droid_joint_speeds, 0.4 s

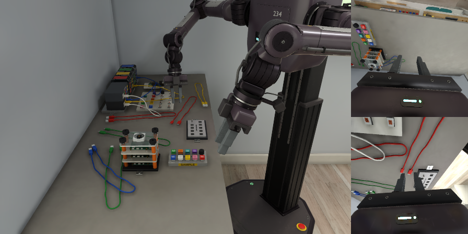R joints 79 88 -105 118 -51 2 47, 370 -305 91, 13 35 -93, -94 35 0, 23. L joints 94 66 -89 100 -72 -1 97, 555 293 249, 34 -17 -93, 47 88 1, 40. Torso joints 781. Base. Camera 922 760 640, -40 -79 -47, -88 47 -3

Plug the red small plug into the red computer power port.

[-0.21, -0.15, -0.07, 0.04, 0.56, -0.49, 0.93, 0.79, 0.00, 0.00, 0.00, 0.00, 0.00, 0.00, 0.00, 0.63, 0.000, 0.000, 0.000, 0.000]
